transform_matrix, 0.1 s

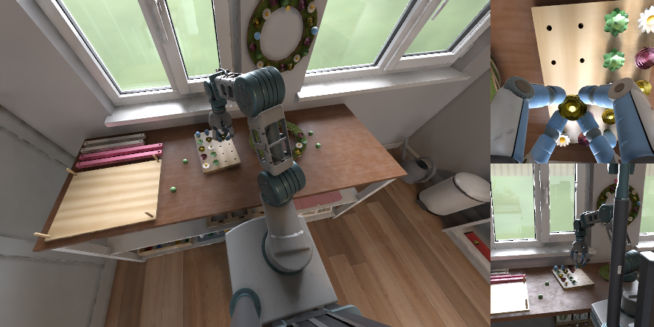R 607 136 885, 1 0 -100, 66 75 1, 27, tips 0 -24 155, 24 0 156, 0 22 156, -21 0 157. Base. Camera 10 149 1490, 56 -12 -82, -21 -98 0
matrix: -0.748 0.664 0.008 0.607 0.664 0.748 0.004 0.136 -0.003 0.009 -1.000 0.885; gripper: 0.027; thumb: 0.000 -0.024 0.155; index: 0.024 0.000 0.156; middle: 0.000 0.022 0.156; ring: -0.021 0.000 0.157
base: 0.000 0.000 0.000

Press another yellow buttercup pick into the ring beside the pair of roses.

matrix: -0.648 0.762 0.000 0.587 0.762 0.648 0.005 0.090 0.004 0.004 -1.000 0.900; gripper: 0.012; thumb: 0.000 -0.007 0.147; index: -0.009 0.000 0.136; middle: 0.000 -0.009 0.136; ring: 0.012 0.000 0.135
